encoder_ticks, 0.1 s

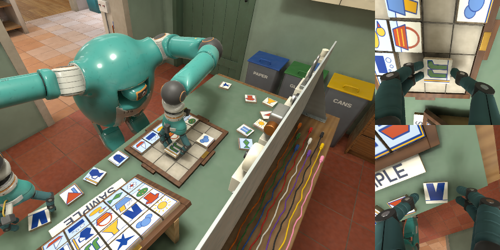R joints 138 116 -108 100 102 -90 115, 417 -525 53, 0 0 -100, -26 -97 0, 73, tips 0 -46 146, 12 45 147, -12 45 147. L joints 134 30 -85 78 -72 87 83, 504 -73 57, 0 0 -100, 99 14 0, 51, tips 0 34 145, 12 -34 147, -12 -34 147. Torso joints 364. Base. Camera 907 -423 657, -51 52 -68, 70 71 2
3615,3369,819,3187,3211,1024,3358,73,0,-46,146,12,45,147,-12,45,147,3568,2389,1078,2933,1225,3033,2996,51,0,34,145,12,-34,147,-12,-34,147,364,0,0,2048

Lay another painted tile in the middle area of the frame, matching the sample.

3609,3370,815,3195,3210,1035,3362,68,0,-41,146,12,40,147,-12,41,147,3566,2391,1077,2938,1224,3031,2998,36,0,26,144,12,-27,146,-12,-27,146,364,0,0,2048
